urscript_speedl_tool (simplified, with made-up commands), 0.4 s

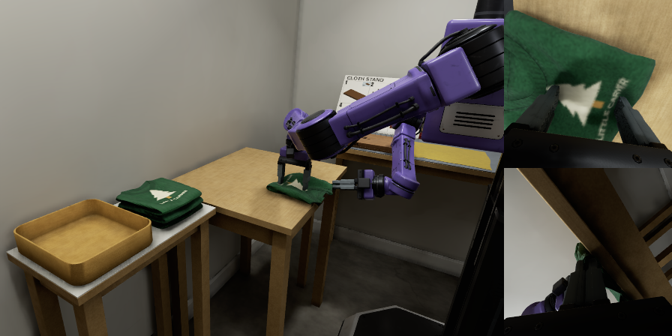R 308 412 991, -88 21 43, -5 86 -50, 4. L 155 406 981, 0 100 0, -87 0 50, 80. Base. Camera 1149, 1 34 94, 100 -4 0

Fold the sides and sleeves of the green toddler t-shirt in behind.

right: speedl(in_tool([0.016, 0.012, -0.013, -0.09, -0.01, -0.01]), a=5)
right: rq_move(240)
left: speedl(in_tool([-0.001, -0.022, 0.000, 0.01, 0.00, -0.08]), a=5)
left: rq_move(38)
set_base([0.000, 0.000, 0.000])
